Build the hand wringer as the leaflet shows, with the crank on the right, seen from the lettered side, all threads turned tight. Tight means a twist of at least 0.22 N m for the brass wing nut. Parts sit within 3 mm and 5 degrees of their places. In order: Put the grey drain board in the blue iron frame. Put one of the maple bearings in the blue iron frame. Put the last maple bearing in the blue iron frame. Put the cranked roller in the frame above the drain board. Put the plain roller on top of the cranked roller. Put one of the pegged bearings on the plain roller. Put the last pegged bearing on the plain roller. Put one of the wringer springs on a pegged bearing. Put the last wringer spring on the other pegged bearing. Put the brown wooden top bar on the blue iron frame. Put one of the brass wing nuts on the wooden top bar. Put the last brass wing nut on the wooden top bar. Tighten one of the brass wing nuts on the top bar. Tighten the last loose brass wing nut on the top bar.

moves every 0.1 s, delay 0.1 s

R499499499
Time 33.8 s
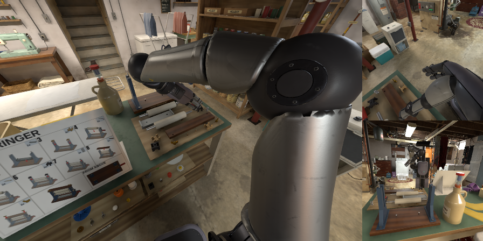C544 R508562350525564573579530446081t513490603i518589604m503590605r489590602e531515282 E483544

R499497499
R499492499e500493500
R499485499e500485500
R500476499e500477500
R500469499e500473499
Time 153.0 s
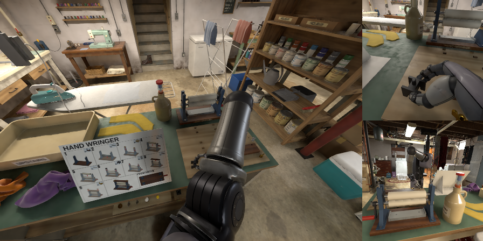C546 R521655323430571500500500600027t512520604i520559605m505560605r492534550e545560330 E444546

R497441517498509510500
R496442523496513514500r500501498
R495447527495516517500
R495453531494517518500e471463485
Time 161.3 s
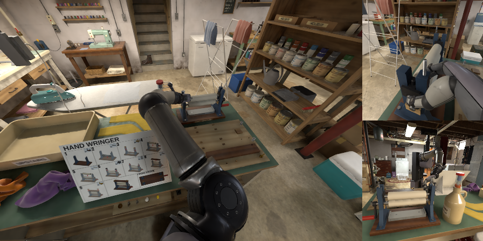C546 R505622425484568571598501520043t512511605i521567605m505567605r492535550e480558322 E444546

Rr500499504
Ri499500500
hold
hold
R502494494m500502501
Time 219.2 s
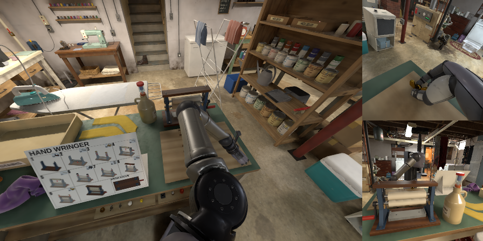C546 R590665334544587524548500412003t513527604i513549606m505537558r491534552e506575336 E444546

hold
Rm500500498r500501498
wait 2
Rm500500498r500501498
hold
R498499500
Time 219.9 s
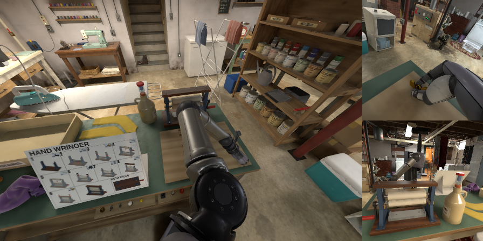C546 R590665334544587524548500412003t513527604i513549606m505537554r491535548e506575336 E444546

hold
hold
R499500500
hold
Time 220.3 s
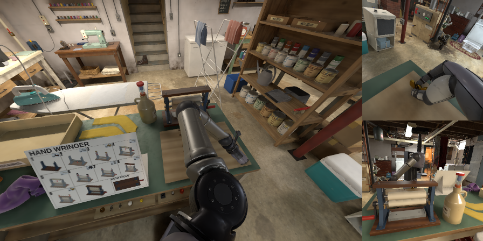C546 R590665334544587524548500412003t513527604i513549606m505537553r491536547e506575336 E444546

hold
hold
R500493499
R500485499
R500474500
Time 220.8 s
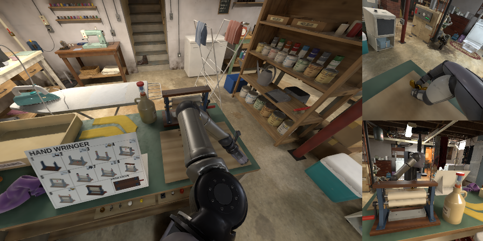C546 R590665334544587524548500412003t513527604i513549606m505537553r491536547e506575336 E444546

R498465500
R495456503500498502500
R493450506500497503500
R490451509500495505500
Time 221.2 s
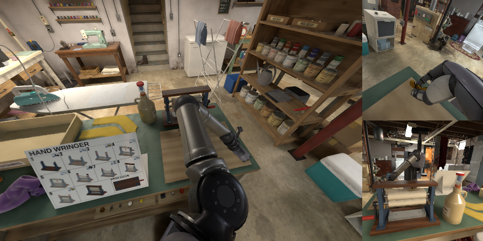C546 R589655334543587524548500413003t513527604i513549606m505537553r491536547e504567335 E444546

R488456512500493506500t502512496m500501499r500501499
R483462516501490509500
R478465521501488511500e502452481
R472470527501485512500e504453479
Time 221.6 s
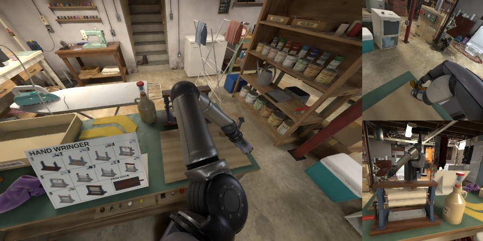C546 R586641338536589527554503416004t513527604i513548606m505538553r491536547e502552331 E444546

R468475530501483513500
R464481534502481514500
R462484536502479514500
R460487537503478513500
